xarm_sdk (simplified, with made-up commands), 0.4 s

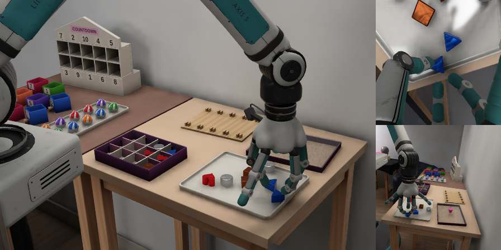R 420 -386 48, 0 0 -100, 4 -100 0, 32, tips 0 -24 147, 113 -36 129, 14 19 147, -15 19 147, -111 -36 131. Camera -480 -670 613, 80 43 -42, 46 -89 -4
arm.set_servo_cartesian([419.7, -385.7, 48.3, -179.9, 0.1, 2.4])
arm.set_gripper_position(173)
arm.move_thumb(0.0, -24.2, 147.0)
arm.move_index(112.7, -36.3, 128.9)
arm.move_middle(13.9, 19.4, 147.2)
arm.move_ring(-14.6, 19.5, 146.6)
arm.move_little(-111.3, -36.5, 130.6)

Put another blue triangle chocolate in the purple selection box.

arm.set_servo_cartesian([420.7, -386.1, 30.0, -179.9, 0.1, 2.4])
arm.set_gripper_position(123)
arm.move_thumb(0.0, -18.2, 147.0)
arm.move_index(112.5, -36.2, 129.2)
arm.move_middle(9.9, 14.4, 147.2)
arm.move_ring(-11.6, 15.5, 146.6)
arm.move_little(-113.8, -36.9, 128.2)
